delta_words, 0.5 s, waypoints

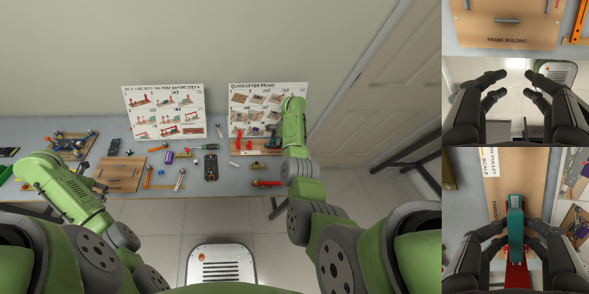R 307 689 533, 1 100 1, -2 -1 100, 16, tips 18 -16 146, 18 16 146, -18 16 146, -18 -16 146. L -499 640 217, 0 100 0, 100 0 3, 30, tips 18 23 147, 18 -23 147, -18 -23 147, -18 23 147. Base. Head -2 54. Camera 740, 0 81 59, 100 0 0

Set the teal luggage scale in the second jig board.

R right 0 open 5t500497500i500503500m500503500r500497500 L right 0 tipaway 0 open 1t500500500i500500500m500500500r500500500 B500500500
